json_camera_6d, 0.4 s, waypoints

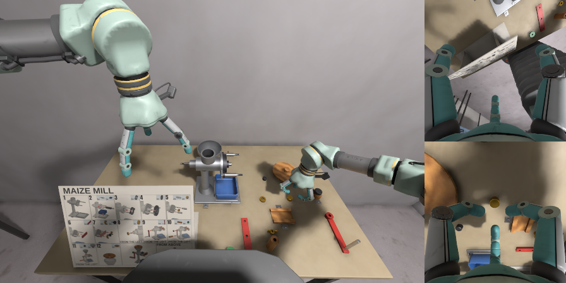R 363 226 703, 0 76 64, -51 56 -66, 40, tips 0 -28 132, 24 14 133, -24 14 133. L -143 18 394, 0 76 65, 100 1 -1, 142, tips 0 82 147, 71 -41 147, -71 -41 147. Base. Camera 1468, 0 -76 -65
{"right": {"position": [0.363, 0.226, 0.703], "rotation": [0.863, 0.324, -0.387, -0.505, 0.557, -0.660], "gripper": 0.040, "thumb": [0.000, -0.028, 0.132], "index": [0.024, 0.014, 0.133], "middle": [-0.024, 0.014, 0.133]}, "left": {"position": [-0.143, 0.018, 0.394], "rotation": [0.011, -0.646, 0.763, 1.000, 0.008, -0.008], "gripper": 0.142, "thumb": [0.000, 0.082, 0.147], "index": [0.071, -0.041, 0.147], "middle": [-0.071, -0.041, 0.147]}, "base": [0.000, 0.000, 0.000]}

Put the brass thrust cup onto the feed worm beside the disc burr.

{"right": {"position": [0.362, 0.272, 0.744], "rotation": [0.858, 0.333, -0.390, -0.513, 0.557, -0.653], "gripper": 0.040, "thumb": [0.000, -0.028, 0.132], "index": [0.024, 0.014, 0.132], "middle": [-0.024, 0.014, 0.132]}, "left": {"position": [-0.143, 0.018, 0.394], "rotation": [0.011, -0.646, 0.763, 1.000, 0.007, -0.009], "gripper": 0.142, "thumb": [0.000, 0.082, 0.147], "index": [0.071, -0.041, 0.147], "middle": [-0.071, -0.041, 0.147]}, "base": [0.000, 0.000, 0.000]}
